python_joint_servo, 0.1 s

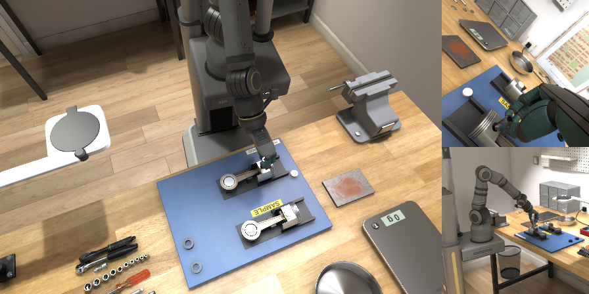R joints 55 4 49 133 41 11 -52, 446 3 111, -1 3 -100, 99 14 0, 5, tips 12 29 104, 20 48 106, 5 45 105. Torso joints 517. Base. Camera 764 -169 766, -50 10 -86, 23 97 -3
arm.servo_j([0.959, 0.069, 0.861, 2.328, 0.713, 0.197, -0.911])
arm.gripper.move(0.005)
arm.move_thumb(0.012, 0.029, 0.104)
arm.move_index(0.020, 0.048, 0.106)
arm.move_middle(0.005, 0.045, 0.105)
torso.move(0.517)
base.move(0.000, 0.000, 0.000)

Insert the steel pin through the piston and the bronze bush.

arm.servo_j([0.962, 0.076, 0.865, 2.330, 0.722, 0.192, -0.923])
arm.gripper.move(0.000)
arm.move_thumb(0.014, 0.042, 0.100)
arm.move_index(0.018, 0.039, 0.102)
arm.move_middle(0.005, 0.041, 0.103)
